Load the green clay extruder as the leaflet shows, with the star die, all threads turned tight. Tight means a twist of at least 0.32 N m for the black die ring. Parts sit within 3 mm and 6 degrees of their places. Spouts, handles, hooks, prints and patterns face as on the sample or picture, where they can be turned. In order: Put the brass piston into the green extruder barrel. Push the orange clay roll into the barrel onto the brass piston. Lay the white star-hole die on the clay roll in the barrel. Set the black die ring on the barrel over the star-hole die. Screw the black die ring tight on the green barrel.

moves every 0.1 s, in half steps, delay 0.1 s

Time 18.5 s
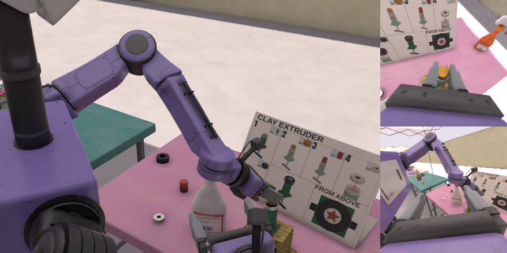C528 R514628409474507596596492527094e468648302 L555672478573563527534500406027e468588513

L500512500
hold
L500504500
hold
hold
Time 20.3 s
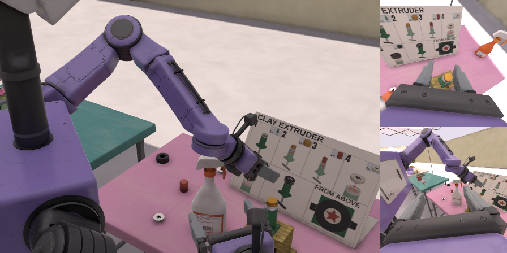C528 R514628409474507596596492527094e468648302 L548652489570563532542500409049e455577521

L428470618500486500500e403478564
L424490623500486500500
L424506623501486502500
L425518625501488502500
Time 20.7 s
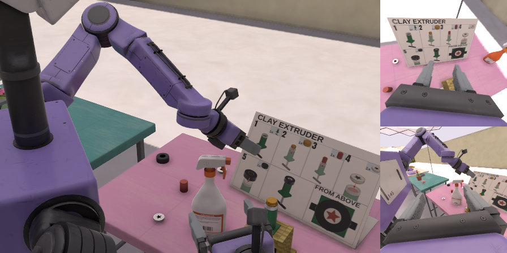C528 R514628409474507596596492527094e468648302 L536648508568563537548499413049e438574532

L426528622500488503500
L423536619498488501500
L422546615500488500500
L422558607500490500500
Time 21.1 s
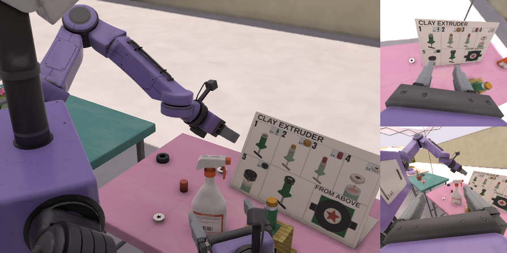C528 R514628409474507596596492527094e468648302 L523653528565564541554499416049e422581542

L421572597501490502500
L423586581501492502500
L427600565501492502500
L430610550500492500500
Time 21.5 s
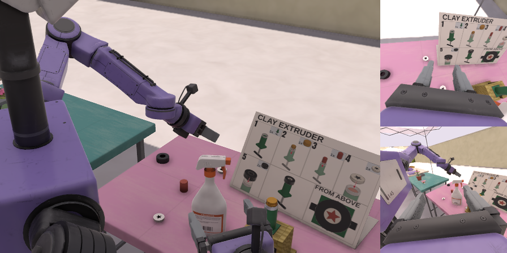C528 R514628409474507596596492527094e468648302 L512664542563564544557500418049e408592549

L434616536
L440618524500494500500
L446616519
L453612514
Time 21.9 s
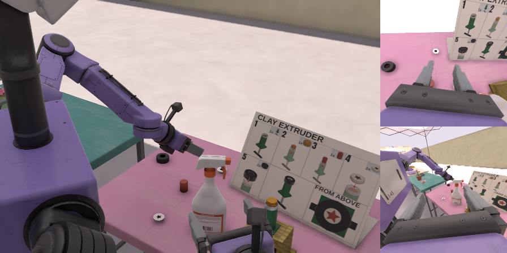C528 R514628409474507596596492527094e468648302 L502683548562564546560500420049e403604551

L461606513500498500500
L473592508
L487570503498498501500
L496546501
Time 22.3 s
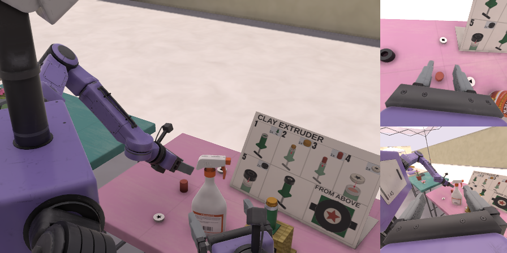C528 R514628409474507596596492527094e468648302 L496701550561564547561500421049e407610553

hold
hold
hold
L500500500
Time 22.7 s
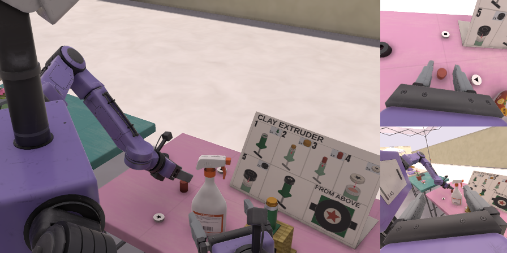C528 R514628409474507596596492527094e468648302 L495704550561564547562500421049e409610553

hold
L500502500
L500506500
L501514502
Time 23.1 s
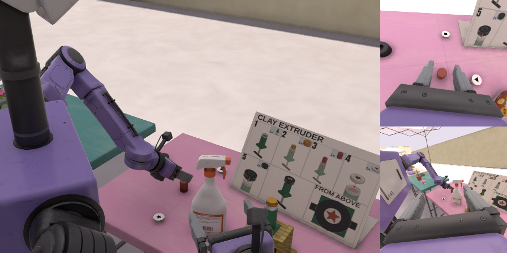C528 R514628409474507596596492527094e468648302 L495705550560564547562500421049e410610553

L504522502
L504528502
L504528502
L501524502503500500500
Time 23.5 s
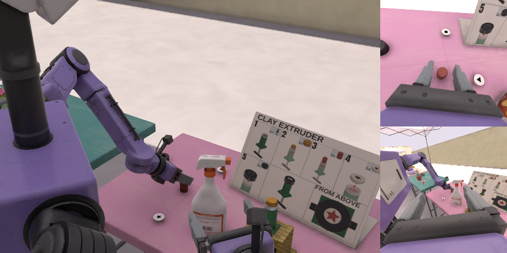C528 R514628409474507596596492527094e468648302 L496709550560564547562500421049e413611553

hold
L500508500
hold
hold
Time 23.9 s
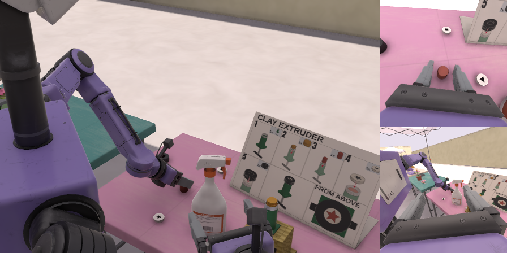C528 R514628409474507596596492527094e468648302 L496710550560564548562501421049e416612553

hold
L500500500498500501475
hold
hold
hold
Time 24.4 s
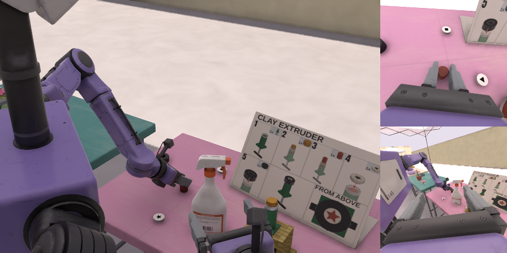C528 R514628409474507596596492527094e468648302 L496711550560564547562500421026e416612553

L498498501
L500486500500502500500
L502470499
L512440496502504499500
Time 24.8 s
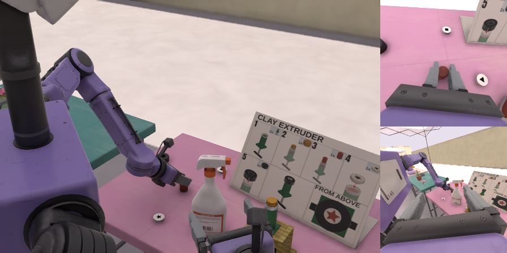C528 R514628409474507596596492527094e468648302 L496709551560564547561500421026e414611553

L524414491502506499500e462466497
L539394485499510498500e462456494
L550384479500512500500
L558378477500514500500
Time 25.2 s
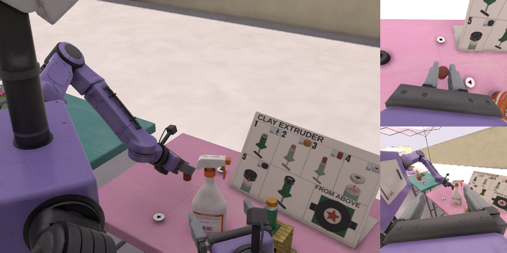C528 R514628409474507596596492527094e468648302 L501693549563564544557500418026e408605552

L561376475500514500500
L566376471500514500500
L568380464500514500500
L571386452500514500500
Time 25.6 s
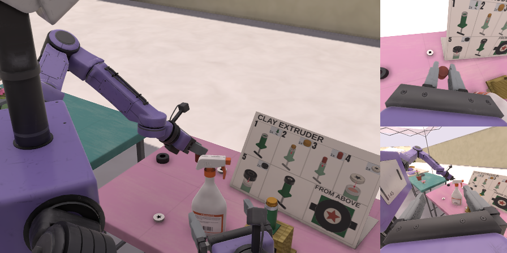C528 R514628409474507596596492527094e468648302 L512673544566564539551500414026e409594549

L574394439499514498500
L577406424499514498500
L579420410499512498500
L579438397500512500500e587440452
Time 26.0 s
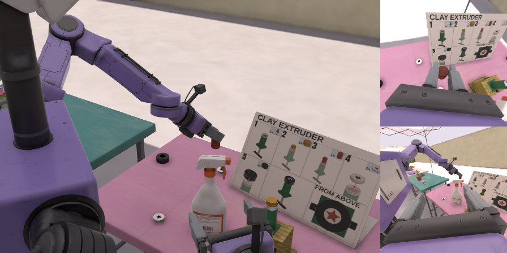C528 R514628409474507596596492527094e468648302 L526655530569564533543500410026e418583544

L577452388500510500500e595448446
L574466381500510500500e598458440
L573476376499510498500e600470439
L570490376499508498500
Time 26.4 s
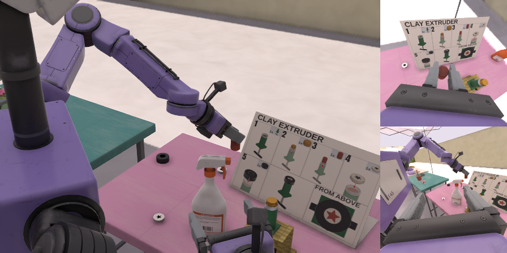C528 R514628409474507596596492527094e468648302 L537650513571564530539500408026e434575534

L567502376499508498500
L563520376500506500500
L559536377500506500500
L551548386
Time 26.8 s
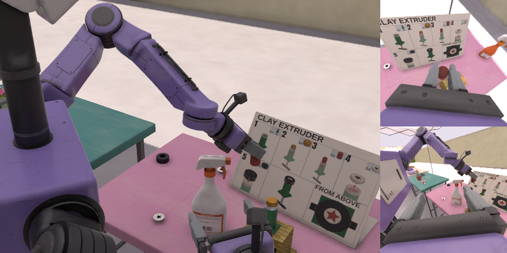C528 R514628409474507596596492527094e468648302 L549653490572564527535500406026e451575523

L543554400499504498500
L531548427
L518540455
L508524481
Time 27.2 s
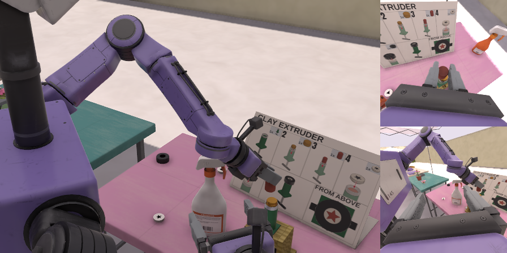C528 R514628408474507596596492527094e468648302 L554660479572564526534499406026e463580513

hold
hold
hold
hold
L500506500502502499500
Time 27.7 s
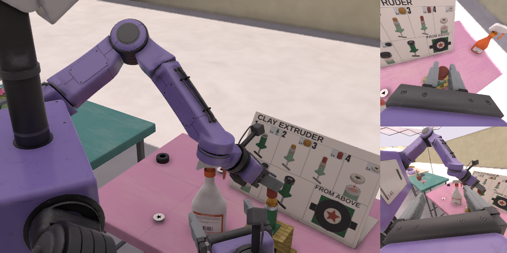C528 R514628409474507596596492527094e468648302 L554662478572564526534499406026e464581513

L503514500
L503520500503500500500
L503522500
L500524500
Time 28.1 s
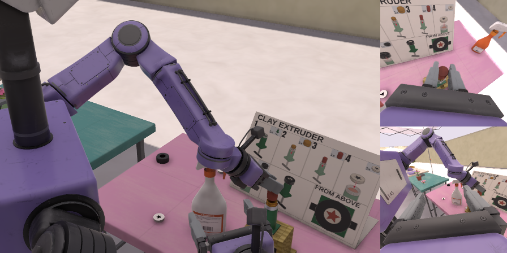C528 R514628409474507596596492527094e468648302 L555665478573564526534500406026e465582512

L500526500
L498526501
L498528501e509510493
L498528501
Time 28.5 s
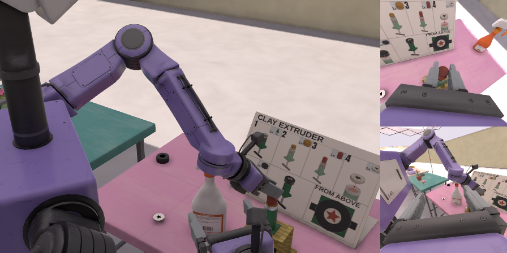C528 R514628409474507596596492527094e468648302 L555669478573563526534500406026e467584512

L500530500
L500528500
L500524500
L498516501
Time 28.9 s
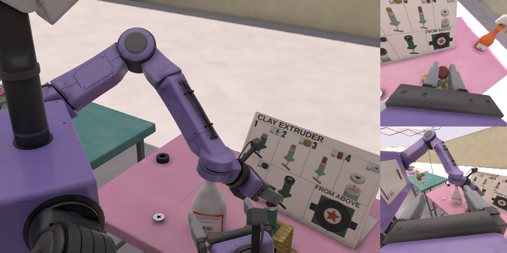C528 R514628409474507596596492527094e468648302 L555673478573563526534500406026e469586511

hold
hold
hold
L500502500500500500509
hold
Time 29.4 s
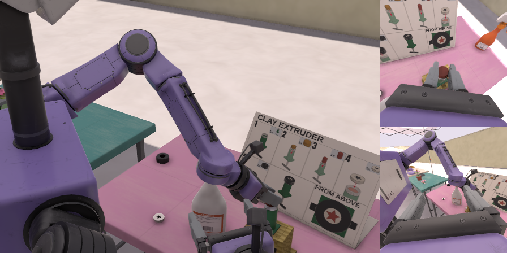C528 R514628409474507596596492527094e468648302 L555673478573563526534500406032e469587511

hold
hold
L500498500
L500490500
L500480500
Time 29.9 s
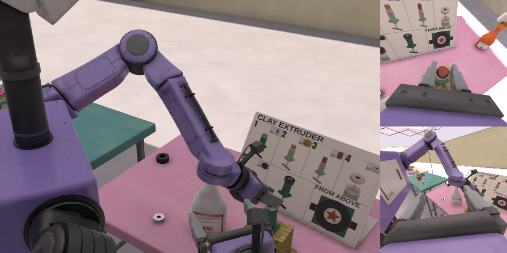C528 R514628409474507596596492527094e468648302 L555673478573563526534500406035e469587510

L500472500
L498472501
L498480501
hold
